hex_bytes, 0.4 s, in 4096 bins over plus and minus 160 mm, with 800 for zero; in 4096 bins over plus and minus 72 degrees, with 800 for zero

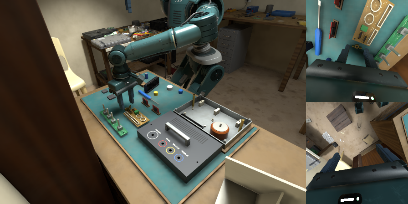R -167 170 1270, 0 100 0, 24 0 -97, 110. L -137 432 602, -1 100 0, -66 -1 -75, 44. Base. Camera 477, -4 58 81, 100 6 0

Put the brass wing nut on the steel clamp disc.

8008008008008008000008087F68438018008299A4800800800
